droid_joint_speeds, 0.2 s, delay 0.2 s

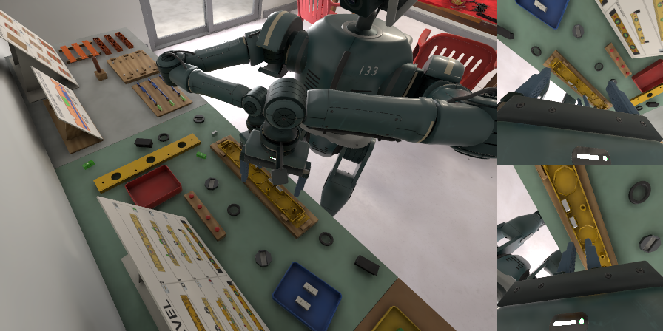R joints 75 48 -82 139 -102 83 31, 294 -105 87, 4 21 -98, 85 -51 -7, 19. L joints 116 10 -100 80 -64 89 -98, 460 -9 247, 0 0 -100, 25 -97 0, 106. Torso joints 367. Base. Camera 776 105 707, -56 -30 -77, -52 85 5

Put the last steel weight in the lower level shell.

[-0.11, 0.98, 0.07, 0.09, 0.37, 0.04, 0.36, 0.83, -0.33, 0.02, -0.39, -0.15, -0.18, -0.48, 0.29, 0.53, -0.001, 0.000, 0.000, 0.00]
